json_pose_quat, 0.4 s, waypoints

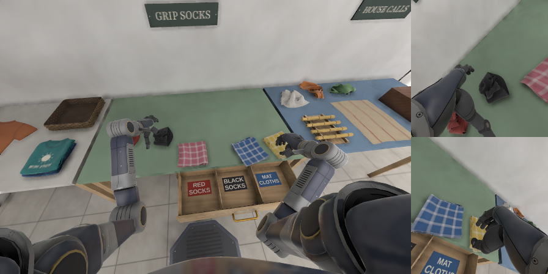R 428 -414 932, 17 -1 -98, 98 -5 17, 31, tips 15 23 124, 21 70 126, 4 70 125, -13 70 122, -27 72 109. L 590 211 928, 9 -2 -100, -98 17 -9, 96, tips 15 36 106, 21 -130 107, 4 -130 108, -12 -131 104, -31 -125 83. Base. Camera 108 -9 1491, 61 -7 -79, -12 -99 0
{"right": {"position": [0.428, -0.414, 0.932], "rotation": [0.064, 0.723, 0.685, 0.060], "gripper": 0.031, "thumb": [0.015, 0.023, 0.124], "index": [0.021, 0.070, 0.126], "middle": [0.004, 0.070, 0.125], "ring": [-0.013, 0.070, 0.122], "little": [-0.027, 0.072, 0.109]}, "left": {"position": [0.590, 0.211, 0.928], "rotation": [0.029, -0.641, 0.766, -0.036], "gripper": 0.096, "thumb": [0.015, 0.036, 0.106], "index": [0.021, -0.130, 0.107], "middle": [0.004, -0.130, 0.108], "ring": [-0.012, -0.131, 0.104], "little": [-0.031, -0.125, 0.083]}, "base": [0.000, 0.000, 0.000]}

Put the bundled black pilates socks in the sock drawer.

{"right": {"gripper": 0.032, "thumb": [0.016, 0.023, 0.124], "little": [-0.028, 0.073, 0.109]}, "left": {"position": [0.665, 0.198, 0.860], "rotation": [-0.001, -0.708, 0.706, 0.001], "thumb": [0.015, 0.036, 0.107], "middle": [0.004, -0.130, 0.109], "little": [-0.030, -0.124, 0.084]}}
